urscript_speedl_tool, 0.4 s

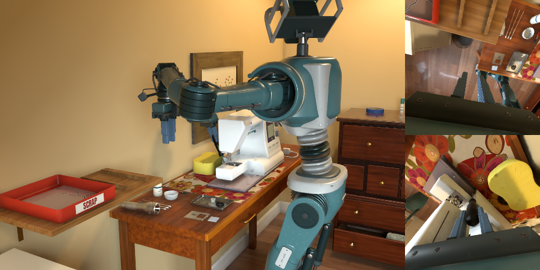R 55 432 1912, 33 95 -1, -48 18 86, 25. L -112 287 1286, 0 100 1, 48 0 88, 24. Base. Camera 1382, 0 21 98, 100 2 0

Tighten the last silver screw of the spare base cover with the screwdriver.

speedl(in_tool([0.001, -0.003, -0.001, 0.00, -0.02, -2.07]), a=5) # right
rq_move(254) # right
speedl(in_tool([0.000, 0.000, 0.000, 0.00, 0.00, 0.00]), a=5) # left
rq_move(198) # left
set_base([0.000, 0.000, 0.000])
